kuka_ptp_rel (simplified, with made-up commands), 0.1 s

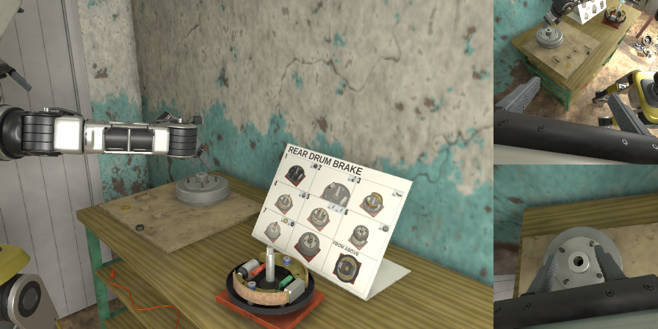R joints 70 65 -78 96 -135 68 70, 556 -423 130, 54 -32 -78, -51 -86 0, 60. L joints 79 48 -44 99 123 -90 138, 411 123 389, -7 -77 -64, -98 16 -9, 110. Torso joints 452. Base. Camera -825 -841 631, 93 17 -34, 18 -98 -2

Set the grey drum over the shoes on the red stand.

R: PTP_REL {A1 -1.37, A2 -0.48, A3 -0.36, A4 -0.60, A5 -1.18, A6 -1.24, A7 0.99}
L: PTP_REL {A1 0.03, A2 -0.07, A3 -0.03, A4 -0.06, A5 -0.04, A6 -0.01, A7 0.01}
